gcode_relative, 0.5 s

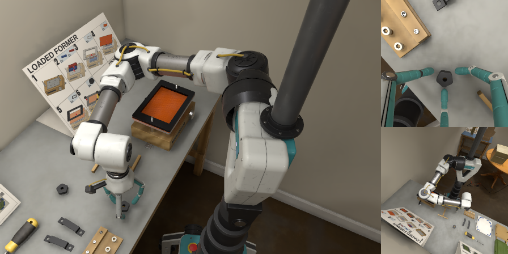R 346 1 17, 0 0 -100, 9 -100 0, 51, tips 0 -32 200, 27 16 199, -27 16 199. Base. Camera 186 442 930, -2 -66 -75, -99 -7 9

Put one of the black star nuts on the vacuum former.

G91 G1 X0.0 Y-0.2 Z-0.2 A0.0 B0.0 C0.0 S32.4
M100 (thumb) 0.0 8.1 0.0
M100 (index) -5.3 -2.9 0.0
M100 (middle) 6.3 -3.2 -0.1
